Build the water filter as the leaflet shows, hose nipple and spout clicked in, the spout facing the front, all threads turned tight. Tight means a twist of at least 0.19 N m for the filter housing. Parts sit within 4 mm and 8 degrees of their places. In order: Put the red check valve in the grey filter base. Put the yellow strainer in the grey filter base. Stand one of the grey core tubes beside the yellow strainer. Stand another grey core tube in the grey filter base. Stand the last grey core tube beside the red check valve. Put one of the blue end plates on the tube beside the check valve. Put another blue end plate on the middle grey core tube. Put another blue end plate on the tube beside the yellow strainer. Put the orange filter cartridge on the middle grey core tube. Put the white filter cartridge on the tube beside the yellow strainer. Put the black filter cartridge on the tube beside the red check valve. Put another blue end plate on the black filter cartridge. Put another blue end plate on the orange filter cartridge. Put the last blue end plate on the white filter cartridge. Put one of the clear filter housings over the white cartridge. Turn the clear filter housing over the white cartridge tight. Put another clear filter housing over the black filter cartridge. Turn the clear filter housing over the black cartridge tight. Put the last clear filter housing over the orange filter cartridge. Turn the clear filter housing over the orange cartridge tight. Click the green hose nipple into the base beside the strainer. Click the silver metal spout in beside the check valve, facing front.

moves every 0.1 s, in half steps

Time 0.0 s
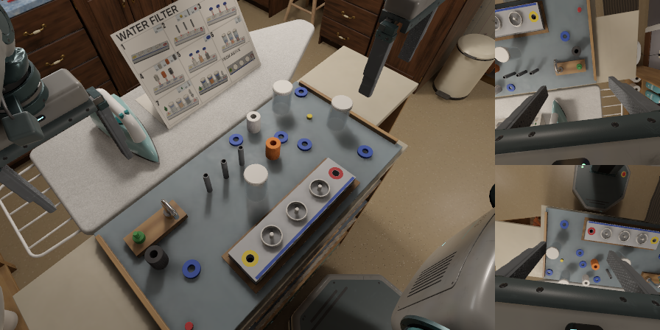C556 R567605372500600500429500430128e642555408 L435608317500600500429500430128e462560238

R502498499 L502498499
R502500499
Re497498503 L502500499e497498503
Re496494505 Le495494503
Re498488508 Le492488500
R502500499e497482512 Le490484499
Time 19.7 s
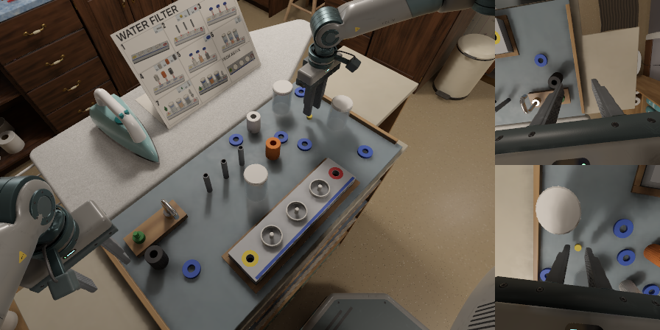C556 R545674416500600500429500430032e626581411 L435645289500600500429500429058e448571205

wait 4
L504498501
hold
hold
hold
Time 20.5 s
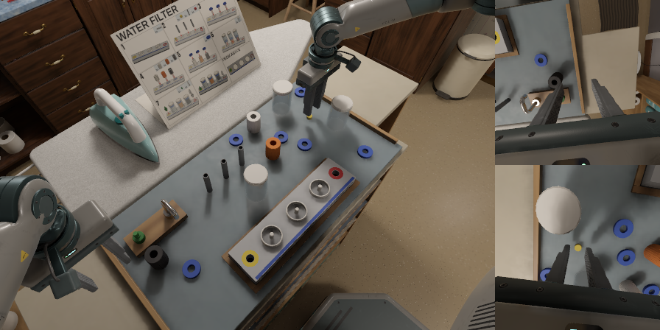C556 R545674416500600500429500430032e626581411 L435645290500600500429500429058e448571205

hold
R501514498
R501530498
R501538496
R501534498499500502500
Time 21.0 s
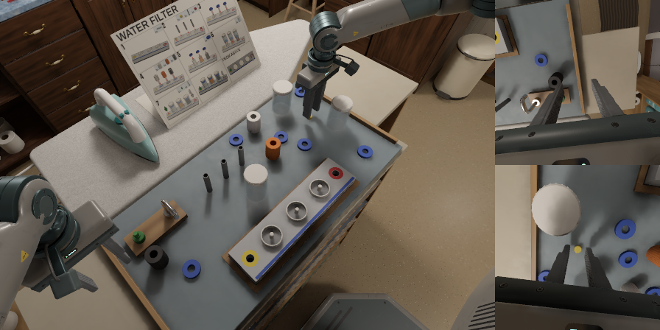C556 R545677416501600500429500430032e626583411 L435645290500600500429500429058e448571205

R501522498
R502512499
hold
R502502499 L502496499
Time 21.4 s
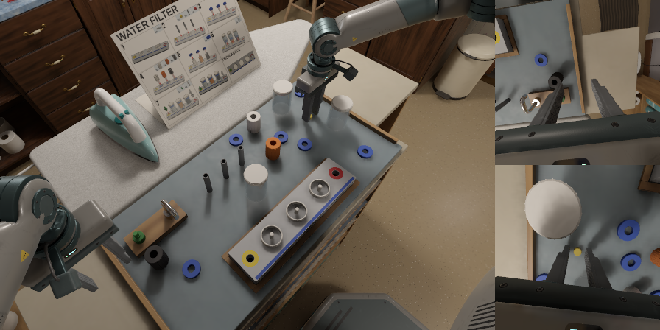C556 R545681416500600500429500430032e626585411 L435645290500600500429500429058e448571205

hold
R502500499500500500478
hold
hold
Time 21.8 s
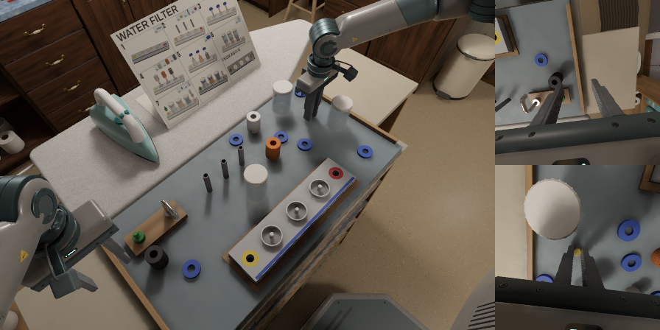C556 R545681416500600500429500430016e626585411 L435645290500600500429500429058e448571205

hold
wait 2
R498480493
R495462482
R481450455
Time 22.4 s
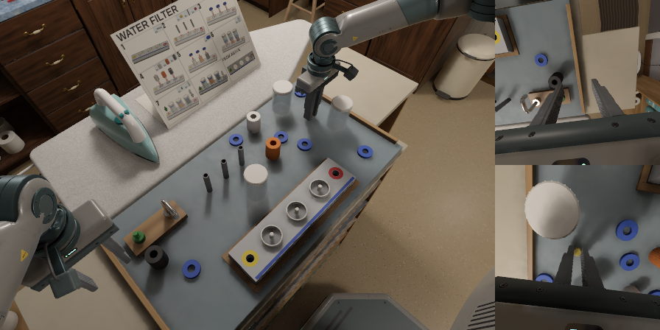C556 R545679415500600500429500430016e626584411 L435645290500600500429500429058e448571205

R471448425e469466493
R460452399
R454456383
R450462374
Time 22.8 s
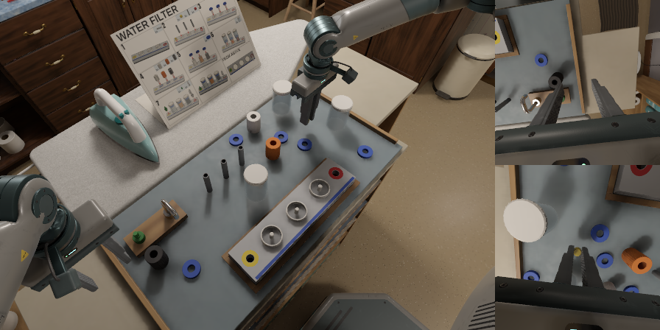C556 R539672402500600500429500430016e621578410 L435645290500600500429500429058e448571205

R447468369
R448474367e415478478
R446476366
R446478366
